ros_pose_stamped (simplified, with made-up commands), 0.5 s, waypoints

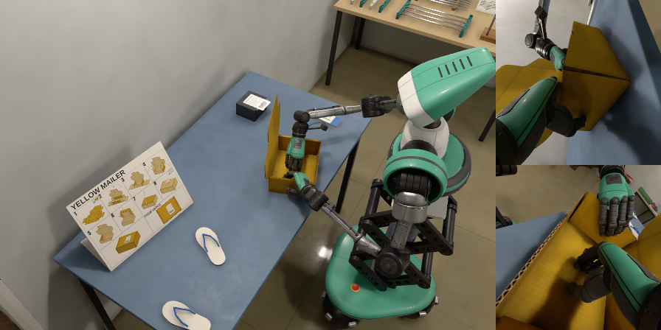R 475 -44 17, 0 1 -100, -17 98 1, 29, tips 14 26 124, 21 69 125, 4 71 125, -13 72 122, -27 74 109. L 468 106 48, 70 -11 -71, -16 94 -31, 13, tips 13 -32 122, 21 -59 124, 4 -61 125, -13 -62 122, -29 -63 110. Base. Camera 207 1252 1462, 24 -62 -74, -93 -37 0
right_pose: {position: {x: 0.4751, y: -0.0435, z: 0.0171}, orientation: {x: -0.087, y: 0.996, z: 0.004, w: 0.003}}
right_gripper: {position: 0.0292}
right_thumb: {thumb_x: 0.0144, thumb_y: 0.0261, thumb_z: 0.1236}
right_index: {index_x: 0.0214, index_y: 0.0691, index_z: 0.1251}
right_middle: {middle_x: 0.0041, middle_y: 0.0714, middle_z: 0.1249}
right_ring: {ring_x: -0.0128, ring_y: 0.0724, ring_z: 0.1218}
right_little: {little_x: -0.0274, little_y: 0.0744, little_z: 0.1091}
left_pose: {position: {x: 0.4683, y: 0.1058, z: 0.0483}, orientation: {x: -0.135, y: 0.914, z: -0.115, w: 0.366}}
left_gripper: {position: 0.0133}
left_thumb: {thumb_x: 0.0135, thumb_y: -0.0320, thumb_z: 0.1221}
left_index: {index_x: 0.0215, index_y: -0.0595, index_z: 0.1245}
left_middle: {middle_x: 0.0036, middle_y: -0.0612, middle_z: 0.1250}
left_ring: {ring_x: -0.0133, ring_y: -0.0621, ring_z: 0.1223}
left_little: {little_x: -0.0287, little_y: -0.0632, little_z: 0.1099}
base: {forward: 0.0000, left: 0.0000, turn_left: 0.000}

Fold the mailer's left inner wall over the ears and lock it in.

right_pose: {position: {x: 0.4751, y: -0.0451, z: 0.0051}, orientation: {x: -0.086, y: 0.996, z: 0.001, w: -0.001}}
right_gripper: {position: 0.0336}
right_thumb: {thumb_x: 0.0147, thumb_y: 0.0227, thumb_z: 0.1244}
right_index: {index_x: 0.0211, index_y: 0.0703, index_z: 0.1253}
right_middle: {middle_x: 0.0041, middle_y: 0.0715, middle_z: 0.1249}
right_ring: {ring_x: -0.0127, ring_y: 0.0727, ring_z: 0.1217}
right_little: {little_x: -0.0274, little_y: 0.0740, little_z: 0.1091}
left_pose: {position: {x: 0.4691, y: 0.1093, z: 0.0364}, orientation: {x: -0.138, y: 0.914, z: -0.114, w: 0.365}}
left_gripper: {position: 0.0004}
left_thumb: {thumb_x: 0.0182, thumb_y: -0.0548, thumb_z: 0.1139}
left_index: {index_x: 0.0205, index_y: -0.0439, index_z: 0.1187}
left_middle: {middle_x: 0.0048, middle_y: -0.0515, middle_z: 0.1217}
left_ring: {ring_x: -0.0123, ring_y: -0.0560, ring_z: 0.1203}
left_little: {little_x: -0.0267, little_y: -0.0579, little_z: 0.1088}
base: {forward: 0.0000, left: 0.0001, turn_left: 0.000}
